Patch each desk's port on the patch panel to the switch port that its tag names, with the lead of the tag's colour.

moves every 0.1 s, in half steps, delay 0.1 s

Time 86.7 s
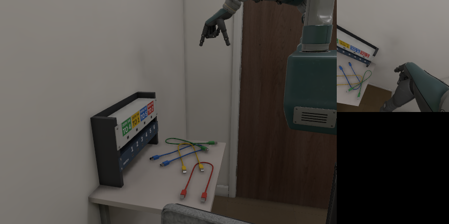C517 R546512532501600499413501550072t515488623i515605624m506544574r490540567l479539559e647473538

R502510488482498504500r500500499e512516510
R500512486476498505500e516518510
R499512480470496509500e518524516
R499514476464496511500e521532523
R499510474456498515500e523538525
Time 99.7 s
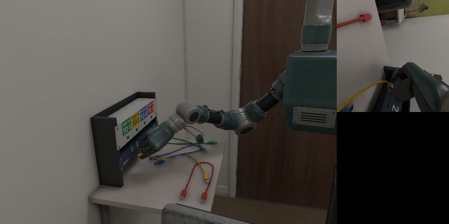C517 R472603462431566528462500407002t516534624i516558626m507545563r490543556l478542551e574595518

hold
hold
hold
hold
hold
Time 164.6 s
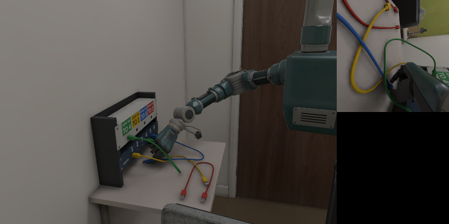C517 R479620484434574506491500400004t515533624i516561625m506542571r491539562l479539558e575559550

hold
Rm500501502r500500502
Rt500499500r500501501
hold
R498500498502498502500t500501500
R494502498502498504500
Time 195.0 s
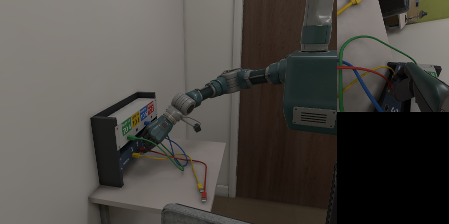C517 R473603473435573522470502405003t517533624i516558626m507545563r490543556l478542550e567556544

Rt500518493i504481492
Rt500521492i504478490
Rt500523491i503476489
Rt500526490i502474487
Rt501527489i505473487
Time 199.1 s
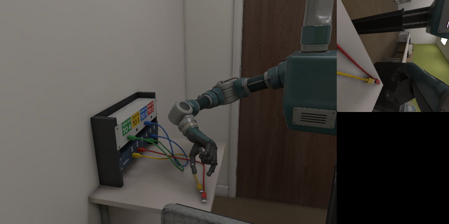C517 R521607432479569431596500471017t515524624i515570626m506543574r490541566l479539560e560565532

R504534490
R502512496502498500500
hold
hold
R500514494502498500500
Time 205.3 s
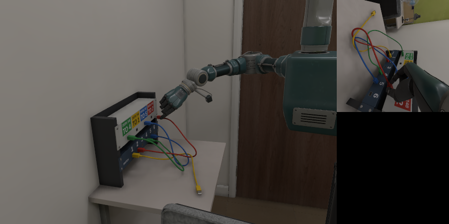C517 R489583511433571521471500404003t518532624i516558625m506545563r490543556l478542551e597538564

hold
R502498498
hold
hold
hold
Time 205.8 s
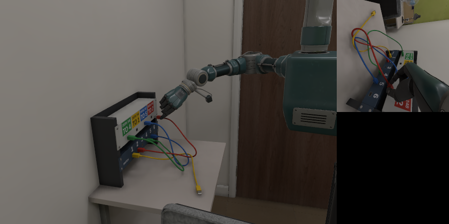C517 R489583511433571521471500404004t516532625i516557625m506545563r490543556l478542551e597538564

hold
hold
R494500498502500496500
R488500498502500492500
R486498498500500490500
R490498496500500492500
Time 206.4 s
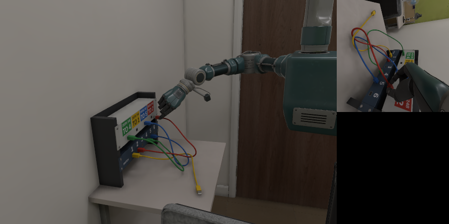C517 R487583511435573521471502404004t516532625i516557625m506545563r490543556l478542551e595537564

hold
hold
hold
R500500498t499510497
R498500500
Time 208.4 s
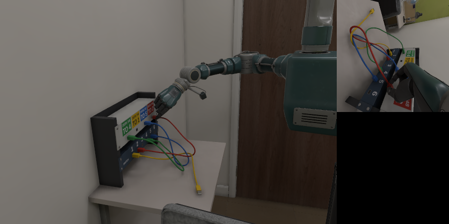C517 R484583512438575521471503404002t516534624i517557625m506545563r490543556l478542551e591537562

R482498510
R478498511
R480500511
R482502512t504535482
hold
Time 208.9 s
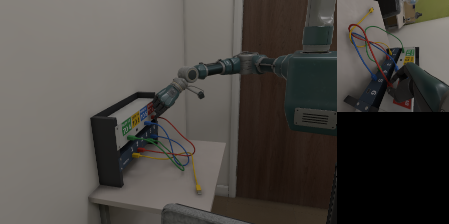C517 R482583513438576521471502404001t516534623i517557625m506545563r490543556l478542551e589538562

hold
hold
R494500504t501518493i503480491
R500498498500500500500t499500500i500499500
R502500498t499499500i498501500
R506498496t498499500i495501500
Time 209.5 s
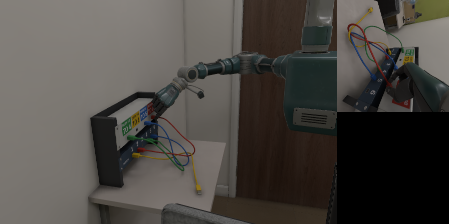C517 R482582513437575520471502404003t519533624i522558626m506545563r490543556l478542551e590538562

R518482490t499499499i498501499
R532464483502498500500t500498500i499501499e520478509
R543462469500486500500t499492500i499509499m500499504r500500503l500499503e522480511
R545472455498474500500t499493501r500499504
R544486437498458498500i499507500m500499508r500498507l501498506
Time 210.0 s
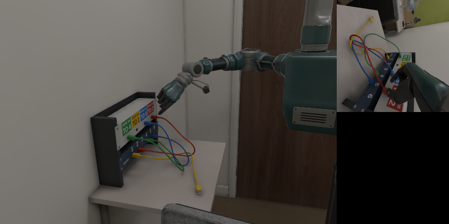C517 R487577510437575518475502403008t517530623i516563625m506544564r490542556l478541552e593534563

R542492423498446496500t499498501m500500506
R542498417498442496500m500500506r500500504l500500503
R542504415498440496500m500500502r500500502l500500502
R538510415498440496500m500500502r500500502l500500502e457528479
R534514417500442498500m500500502e451522475
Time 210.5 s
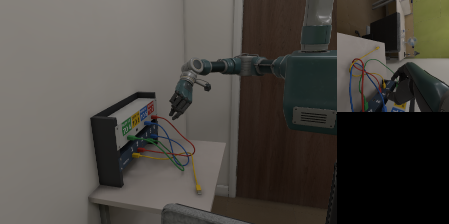C517 R501576487439577482528501404017t515524625i515570625m506543573r490541564l478540558e590540562

R534518415500442500500r500500502e445524469
R534522415500440498500e441528462
R530522415500440498500e433528452
R528526415500442500500e431522446
R528532415500442500500e434524440
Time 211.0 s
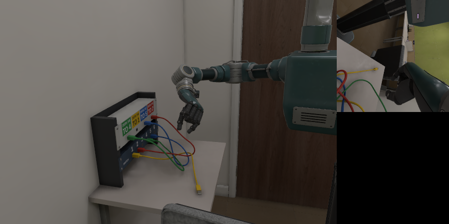C517 R510581463458578453575500434017t515524625i515570625m506543574r490541566l478539559e574547552

R528540417500444500500e434526432
R522556425500450500500e442530430
R518572436502458500500e452534433
R511584452502468500500e468542441
R507588466500476500500e479546449
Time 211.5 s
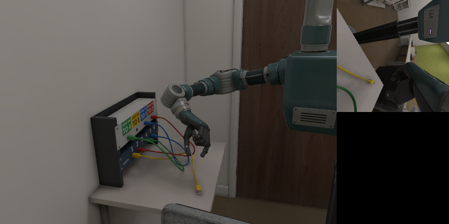C517 R517596443484578439597500475017t515524625i515570625m506543574r490541566l478539559e558555534

R503580478500484500500e487540460
R502564486500490500500e493528472
R502536492
hold
R500500500502500500500
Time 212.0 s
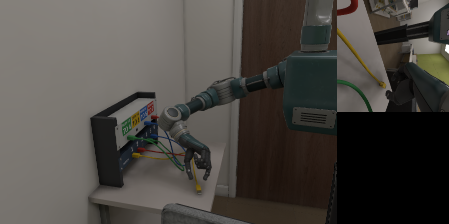C517 R518613439491577437599500486017t515524625i515570625m506543574r490541566l478539559e554563525

hold
hold
R500518496496496500500
R500534496494492502500
R500538494496492500500
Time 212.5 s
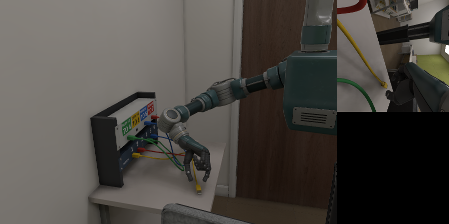C517 R518615439493577436599500488017t515524625i515570625m506543574r490541566l478539559e554564524

R500530494498496500500
R500518494
R502506498
hold
hold
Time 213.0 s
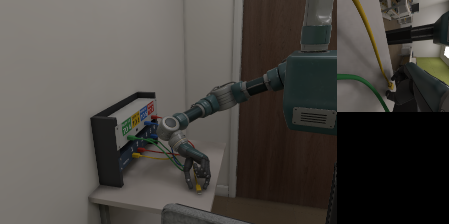C517 R518620438494576435600500491017t515524625i515570625m506543574r490541566l478539559e554568521

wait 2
Rt500506500i500495500
hold
Rt500506500i500495500
Rt500505500i500495500
Rt500505500i500495500
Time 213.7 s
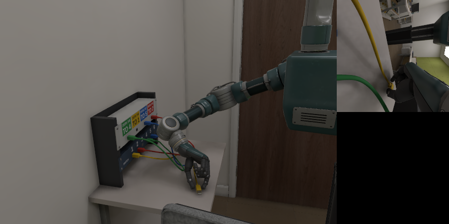C517 R518620438494576435600500491009t515530625i516565625m506543574r490541566l478539559e554568521

Rt500505500i500495500
Rt500505500i501495500
Rt500504498i501495498r500500499
Rt501510496i502489496m500500497r500500497l500500498
Rt501517493i502484493l501500497
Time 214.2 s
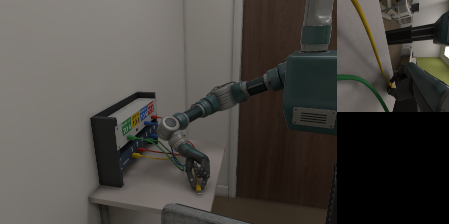C517 R518620438494576435600500491003t515534625i516560626m506543574r490541566l478539559e554568521

Ri502484494m500500497r500500497
Rm500500497r500500497l501501498
Rm500500497l500500498
Rm500500497r500500497l500500498
Rm500500497l500500498
R500484500500502500500t502523491i504477490m500500497r499500497l500501498
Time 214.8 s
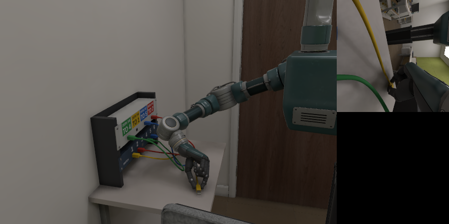C517 R518620438494576435600500491001t515535624i516560625m507544569r491541560l479540555e554568521

R498456504500508500500t503526489i505475488m500500497l500501498e503478522
R496428512498520500500i503474488m500500497r500501498l500501498e509468540
R492410518498530502500t505525489r500501498l500501498e521466555
R489404524496538502500m500501498e526462561
R489402524496540502500t506525489r500501499e530458561
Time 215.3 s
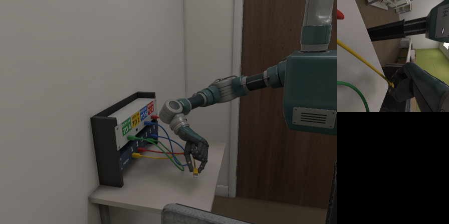C517 R515604441482575436596501473000t514536624i518560625m507544564r490541557l478541551e557562529

R485408526496544502500e532458557
R479418527496548502500
R473434531496550502500t506525489r499501499
R469452531498550502500
R465468531498550500500
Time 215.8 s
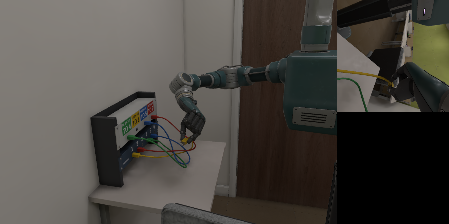C517 R509582450455572448576500435001t515536624i518560625m507545563r490542556l478542551e566552545

R461482531498550500500e527470529
R457490531500550502500e523468525
R457492531500550504500e518464518
R457492531500552502500e514460514
R455490531500552502500
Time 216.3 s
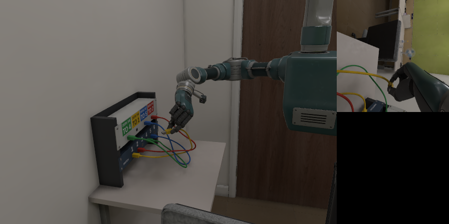C517 R496578460435571474537500407001t515536624i518560625m507545563r489543556l478542551e573543552

R455492529500552502500
R455494529500552502500
R455504529500550502500t506525489i503474488
R455518527500548502500
R459528523500542502500
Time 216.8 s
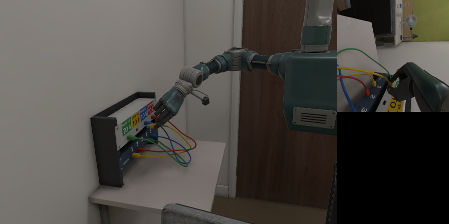C517 R484578470429570507491500400001t517536624i517560625m507545563r489543556l478542551e573531552

R467532519500532502500
R478526513502522502500
Rt500525489
hold
R502500496500500500500
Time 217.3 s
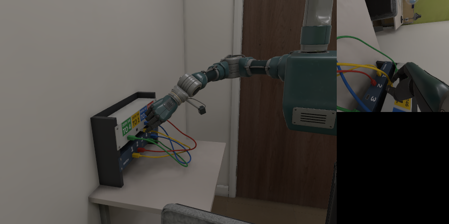C517 R477583475431569521470500405001t520536624i516559625m507545563r489543556l478542551e569539550

hold
Rt499525489
hold
R496500498504494498500
R492500500508488496500
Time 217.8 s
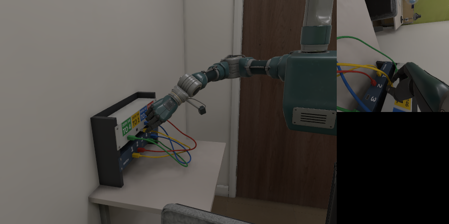C517 R477583475431569521471500404001t519536624i516560625m507545563r489543556l478542551e569540550

R490498500510488498500
R492500498510488498500t499525490
R494500498506490498500
R496498498504494498500
hold
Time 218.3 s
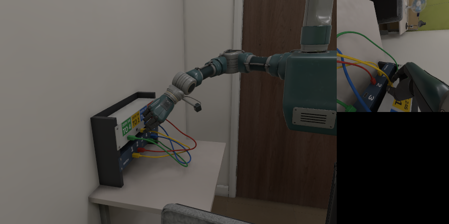C517 R474583475430569519481508402001t518536624i516560625m507545563r489543556l478542551e567533548

hold
Rt499525489i505473488
hold
hold
R500500498500506500500
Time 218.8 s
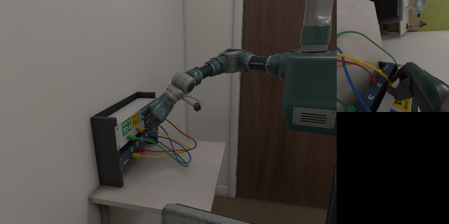C517 R474583475431569519481509402001t516536624i516560625m507545563r489543556l478542551e567532548

R500500498500512500500
R500500498500510500500
hold
hold
R502500496496506502500
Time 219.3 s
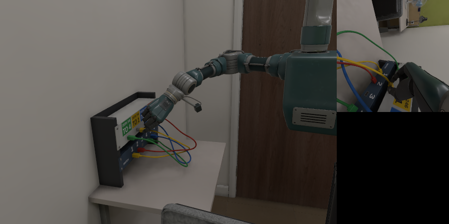C517 R474584476432570523475508403001t515536624i516560625m507545563r489543556l478542551e567534547

R504500496490512504500
R504500498486514504500
R502500498488512504500
R502500496492508502500
hold
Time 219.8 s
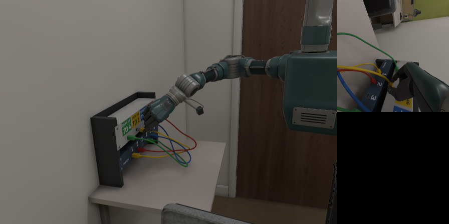C517 R475584476432570523466498406001t514536624i516560625m507545563r489543556l478542551e568540549

hold
hold
R500502498
hold
R498502498t504524490i505473487
R496500498
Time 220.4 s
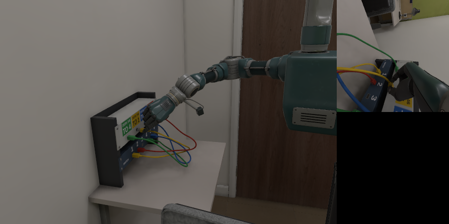C517 R475584476433570523465498406001t514536624i516560625m507545563r489543556l478542551e568541549

R496500498
R496498498
R494500498
R494500500
hold
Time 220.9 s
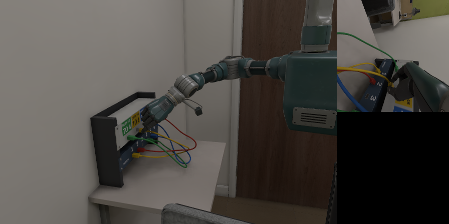C517 R473584476433570523466498406001t516536624i516560625m507545563r489543556l478542551e568540548

hold
hold
R492498504t503532484i507466482
R488496508t504534482i508465480
R484498510
R484500512e496486498
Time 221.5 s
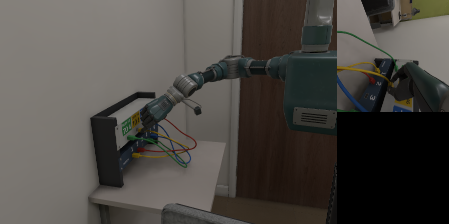C517 R472583476433570523466498406001t516536624i516560625m507545563r489543556l478542551e568540548

R482498514e496484498
R480498515e500492500
R480500515502502502500
R480502515t503535482i507465481
hold
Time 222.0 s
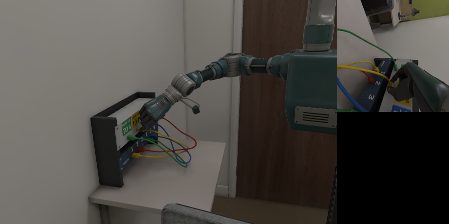C517 R471583477433571522467497406001t517536624i516559625m507545563r489543556l478542551e567538547

hold
hold
R494500504502502500500t502527488i505472487
R500500498500500500500t500510497i501490497
R500500498t500499500i501500500
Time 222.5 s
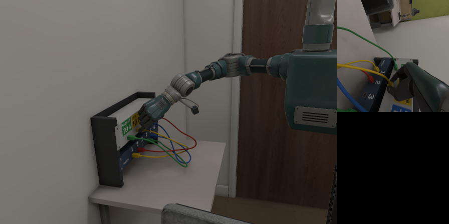C517 R471583477433571522467498406001t517536624i516560625m507545563r489543556l478542551e567538547

R502496498t501499500i501501500
R514478494t500498500i500501500
R528458489t500498500i499501500
R536440487t500493500i500505500m500500502r500499501l500499501
R536430489500500496500t499491500i499507500m500499505r501497503
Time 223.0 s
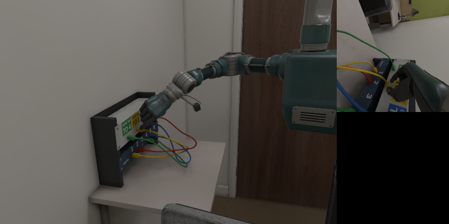C517 R473579476433571522467497406005t517534624i516562626m507545563r489543556l478542551e568536549

R536418495500498492500m500499504r500498506l501498505
R540410497498496490500t498496500m500500506l501499504
R560428502496496486500m500500506r500500503
R580458504497496480500m500500502r500500502l501499503e543458521
R572498504498496482500m500500502r500500502
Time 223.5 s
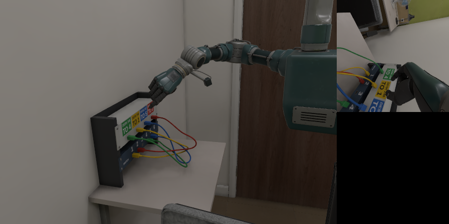C517 R485559476437576519469498405017t515525624i515569626m507544571r490540562l478540555e574522552

R550526499498498486500m500500502r500500502l501499503
R524526499r500500502l500500502
R506510496r500500502
hold
Rr500500501
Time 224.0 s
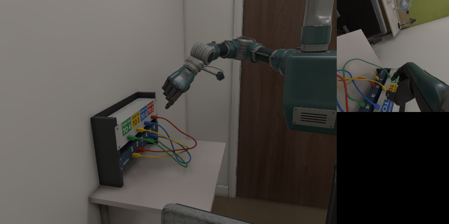C517 R497561477445582517470500405017t515524624i515570626m507543573r490540565l479539559e580520556

hold
hold
R500500498
hold
hold
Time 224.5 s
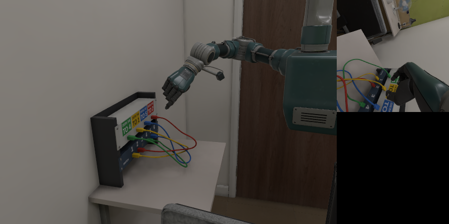C517 R497561477445582517470500405017t515524624i515570626m507543574r490540566l479539559e580520555

hold
hold
hold
hold
hold
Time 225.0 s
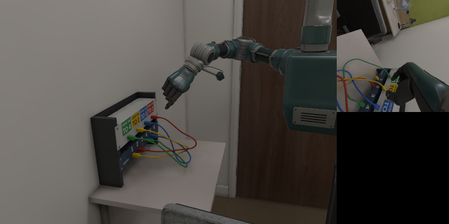C517 R497561477445582517470500405017t515524624i515570626m507543574r490540566l479539559e580520555

done
